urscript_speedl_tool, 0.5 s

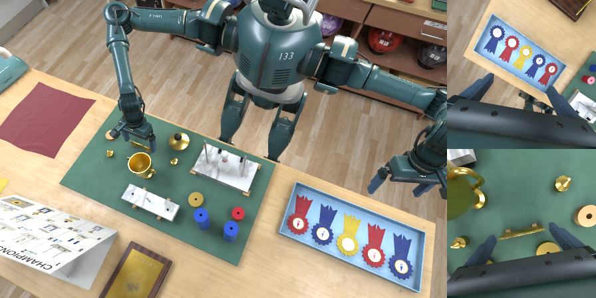R -317 934 488, -8 98 -19, -91 0 41, 109. L 456 690 223, -2 98 -21, -100 -1 7, 110. Base. Camera 984, 1 90 45, 100 -1 0

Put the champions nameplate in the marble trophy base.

speedl(in_tool([0.001, -0.001, 0.000, 0.00, 0.00, 0.00]), a=5) # right
rq_move(116) # right
speedl(in_tool([0.000, 0.000, 0.000, 0.00, 0.00, 0.00]), a=5) # left
rq_move(0) # left
set_base([0.000, 0.000, 0.000])
